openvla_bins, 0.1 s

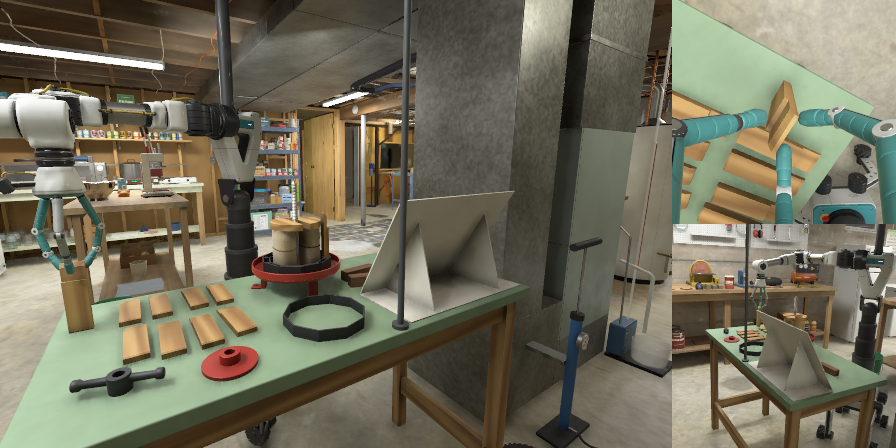R -550 86 687, 2 98 17, -48 -14 86, 33, tips 0 -24 200, 19 11 199, -19 11 200. Base. Camera 342, -1 -98 -18

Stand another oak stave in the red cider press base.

128 128 128 128 128 128 19 128 131 128 126 127 128 128 128 128 128 128 128
